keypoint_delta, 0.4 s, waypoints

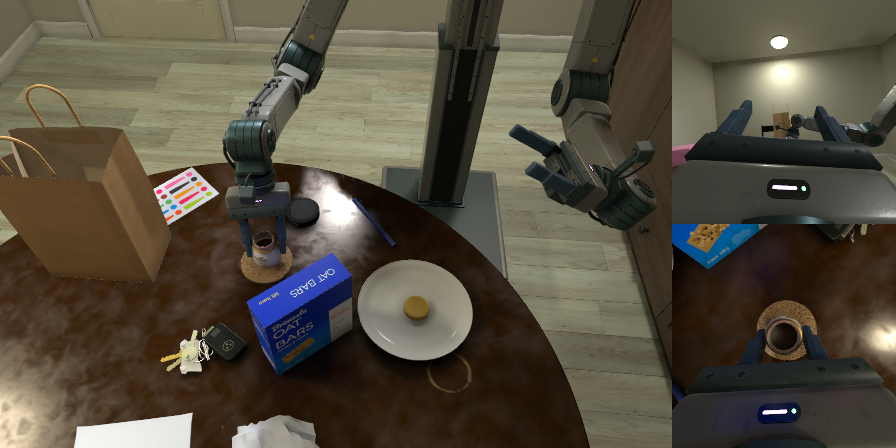R -156 782 577, 4 91 -42, -100 0 -10, 51. L 270 545 574, -86 -50 9, 1 16 99, 90. Camera 820, -2 78 63, 100 3 0

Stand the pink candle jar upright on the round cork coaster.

R500499500534500503466499496 L500500500500500501500500501
